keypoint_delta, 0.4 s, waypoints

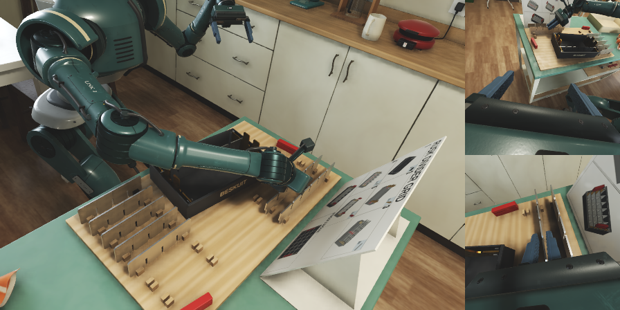R 241 570 627, 51 63 58, 75 0 -66, 16. L 57 404 1123, 30 56 -77, -93 0 -37, 110. Base. Camera 633, 8 63 77, 99 -12 0

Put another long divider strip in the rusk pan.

R500505500 L500500500 B500500500
